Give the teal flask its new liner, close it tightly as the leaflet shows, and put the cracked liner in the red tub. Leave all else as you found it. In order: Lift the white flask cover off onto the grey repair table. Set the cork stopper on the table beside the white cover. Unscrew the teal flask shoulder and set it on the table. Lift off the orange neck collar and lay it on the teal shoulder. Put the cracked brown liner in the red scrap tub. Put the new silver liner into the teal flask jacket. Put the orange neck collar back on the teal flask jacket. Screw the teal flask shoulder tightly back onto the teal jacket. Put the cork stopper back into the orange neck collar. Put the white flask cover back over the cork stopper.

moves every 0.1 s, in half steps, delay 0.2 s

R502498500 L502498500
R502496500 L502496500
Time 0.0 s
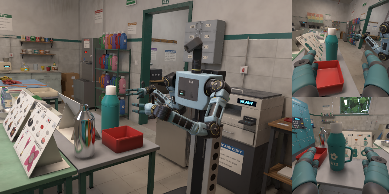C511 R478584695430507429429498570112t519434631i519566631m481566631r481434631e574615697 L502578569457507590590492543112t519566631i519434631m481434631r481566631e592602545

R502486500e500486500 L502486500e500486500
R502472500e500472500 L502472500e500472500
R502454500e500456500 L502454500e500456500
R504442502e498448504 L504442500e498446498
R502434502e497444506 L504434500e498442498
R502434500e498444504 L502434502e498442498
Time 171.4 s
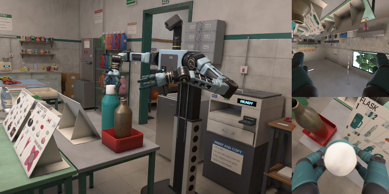C511 R442567650489591460404500527058t519463631i519537631m481538631r481462631e461511747 L496541540404524511489500401112t518586619i519413618m481413619r481587619e617546564

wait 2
Rt500504500i500493500m500493500r500507500
R502498504t500499500i500499500m500500501r500500501
Rt500498500i500502500m500502500r500498500
Rt500496500i500504500m500504500r500496500
Rt500490500i500511500m500510500r500490500
R502496502t500485500i500516500m500514500r500486500
R505478511t500489500i500512500m500510500r500489500
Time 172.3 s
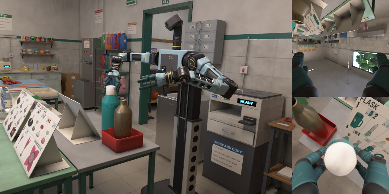C511 R442567650489591460404500527063t519460631i519540631m481541631r481459631e461512748 L496541540404524511489500401112t518586619i519413618m481413619r481587619e617546564

R506458521i500506500e512486519
R507436535e521478532
R503424549
R485430567
R466446579
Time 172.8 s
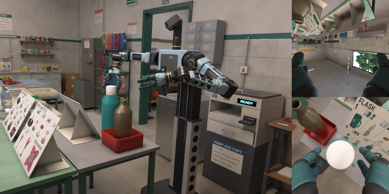C511 R442562652488591459404500527090t519447631i519553631m481552631r481447632e462510750 L496541540404524511489500401112t518586619i519413618m481413619r481587619e617546564

R454466582
R454480574
R462490556
R476494540
R486496523
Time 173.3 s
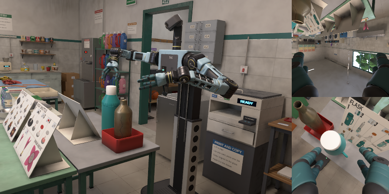C511 R436552666489590459404500527090t519447631i519553631m481553631r481447632e470510760 L496541541404524511489500401112t518586619i519413618m481413619r481587619e617546564

hold
hold
hold
R502500500
hold
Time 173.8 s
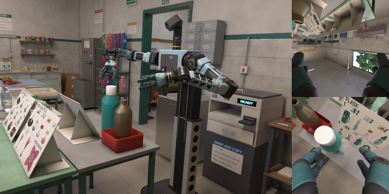C511 R433551671489591459404500527090t519447631i519553631m481553631r481447632e472510762 L496541541404524511489500401112t518586619i519413618m481413619r481587619e617546564

hold
hold
hold
hold
hold
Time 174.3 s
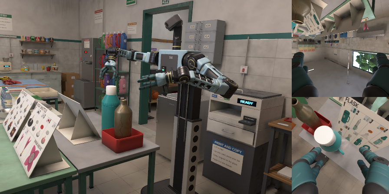C511 R433551671489591459404500527090t519447631i519553631m481553631r481447632e472510762 L496541541404524511489500401112t518586619i519413618m481413619r481587619e617546564

hold
hold
hold
hold
hold
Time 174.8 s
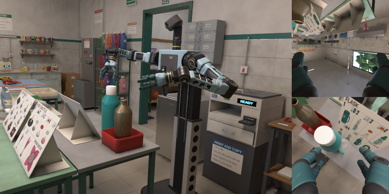C511 R433551671489591459404500527090t519447631i519553631m481553631r481447632e472510762 L496541541404524511489500401112t518586619i519413618m481413619r481587619e617546564

done
